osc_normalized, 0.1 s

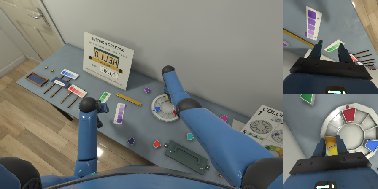R 588 -217 41, -27 -28 -92, -72 69 0, 36. L 468 236 108, 36 2 -93, -11 99 -2, 53. Base. Head 0 57. Camera 101 0 848, 54 0 -84, 0 -100 0

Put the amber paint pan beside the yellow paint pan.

[0.005, 0.000, -0.010, 0.000, 0.000, 0.000, 0.45, 0.000, 0.000, 0.000, 0.000, 0.000, 0.000, -0.12, 0.000, 0.000, 0.000, 0.000, 0.000]
